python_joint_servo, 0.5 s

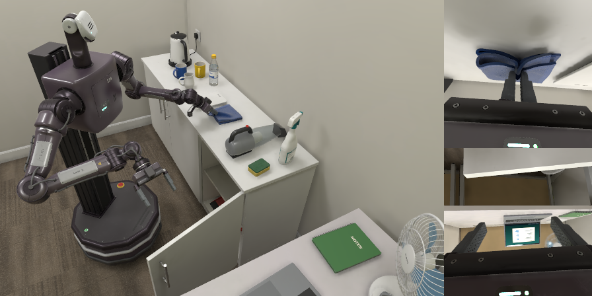R joints 13 59 -37 131 10 -86 72, 508 -290 876, 71 -41 -57, 50 87 0, 110. L joints -18 33 9 115 8 -70 48, 480 476 779, 51 51 -69, -71 71 0, 8. Torso joints 626. Camera 952 -1010 1802, -21 74 -64, 96 29 2
right.servo_j([0.230, 1.038, -0.651, 2.283, 0.178, -1.508, 1.261])
right.gripper.move(0.110)
left.servo_j([-0.306, 0.584, 0.153, 2.012, 0.131, -1.215, 0.846])
left.gripper.move(0.008)
torso.move(0.626)

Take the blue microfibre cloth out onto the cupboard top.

right.servo_j([0.231, 1.037, -0.651, 2.282, 0.177, -1.508, 1.260])
left.servo_j([-0.361, 0.624, 0.094, 2.031, 0.205, -1.198, 0.875])
left.gripper.move(0.023)
